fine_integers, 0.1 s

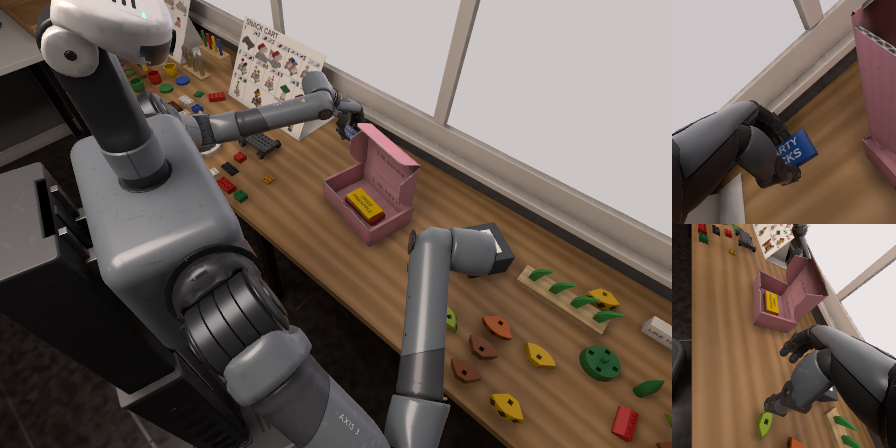R 476 -173 985, -3 -7 -100, 48 87 -7, 67, tips 17 5 124, 27 88 125, 6 89 125, -16 89 121. L 641 390 913, 5 -4 -100, -99 -11 -4, 40, tips 17 -15 124, 26 -71 124, 6 -72 124, -15 -72 122. Base. Camera 78 -450 1710, 32 53 -79, 86 -52 0
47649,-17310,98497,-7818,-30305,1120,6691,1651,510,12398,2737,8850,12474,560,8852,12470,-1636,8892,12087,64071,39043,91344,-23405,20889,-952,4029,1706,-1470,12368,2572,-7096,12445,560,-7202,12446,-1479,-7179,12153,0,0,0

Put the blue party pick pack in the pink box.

47585,-17339,98510,-7818,-30307,1119,6707,1657,518,12400,2756,8856,12475,560,8905,12461,-1643,8876,12087,62778,38940,91494,-23401,20894,-956,2530,1717,-2607,12228,2477,-6468,12307,560,-7023,12409,-1484,-6967,12089,-6,0,1
